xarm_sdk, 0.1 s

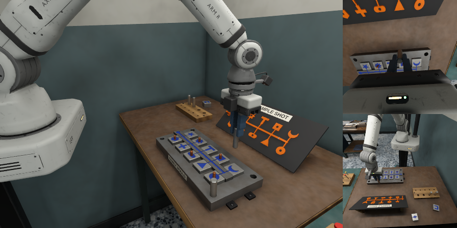R 647 -94 110, 1 0 -100, 24 -97 0, 15. Base. Camera 352 -566 400, 18 90 -40, 98 -22 -4
arm.set_servo_cartesian([646.7, -94.2, 110.2, -179.9, -0.5, 13.7])
arm.set_gripper_position(114)
base.move(0.0, 0.0, 0.0)

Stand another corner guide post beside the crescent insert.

arm.set_servo_cartesian([642.8, -153.2, 110.9, -180.1, -0.5, 13.6])
arm.set_gripper_position(0)
base.move(-0.1, 0.0, 0.0)
